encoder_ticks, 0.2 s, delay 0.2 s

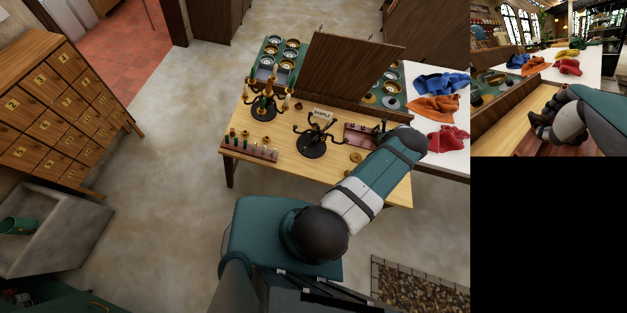R joints 41 82 59 -15 63, 674 -483 58, 71 9 -69, 7 -100 -6, 25, tips 15 27 124, 23 67 126, 7 66 126. Torso joints 736. Base. Camera 1 183 886, 43 8 -90, 17 -98 0
2513,2977,2722,1881,2762,25,15,27,124,23,67,126,7,66,126,736,0,0,2048

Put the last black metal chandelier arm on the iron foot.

2513,2977,2723,1881,2762,11,15,34,125,23,58,126,7,58,126,736,0,0,2048
